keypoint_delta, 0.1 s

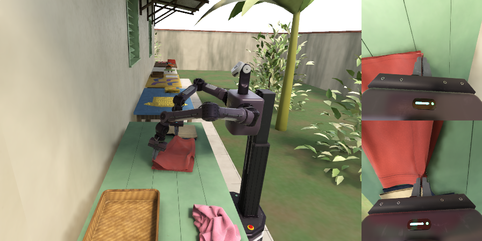R -13 749 1704, 0 100 0, -99 0 12, 4. L -149 732 1276, -25 97 -1, -94 -24 22, 2. Base. Camera 1625, 1 35 94, 100 -3 0

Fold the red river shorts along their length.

R499503500495499501504499500 L499504500504501499495498501 B500500500
